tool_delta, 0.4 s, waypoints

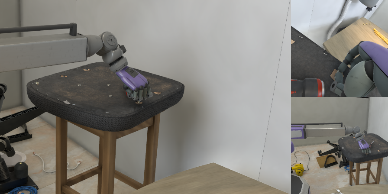R 16 578 1500, 9 98 18, 89 0 -45, 0, tips 19 38 103, 19 57 103, 7 33 78, -9 30 72, -18 31 63. Camera 783, 2 35 94, 100 -7 0

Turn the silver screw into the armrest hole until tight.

R498500500504495478500t500498500i500501499m500500499r500500500l500500500
